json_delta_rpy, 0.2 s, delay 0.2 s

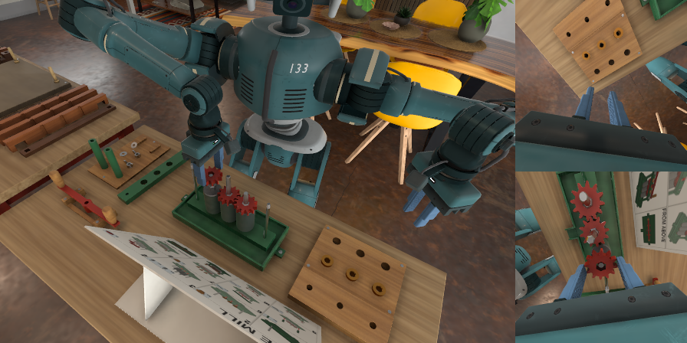R 342 -65 984, 0 0 -100, 99 -15 0, 56. L 306 385 1029, 1 0 -100, -82 -58 -1, 27. Base. Camera 740 201 1475, -66 -24 -72, -38 92 5

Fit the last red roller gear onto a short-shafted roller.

{"right": {"position": {"x": 0.2, "y": 0.1, "z": -4.8}, "grip": 0.42}}
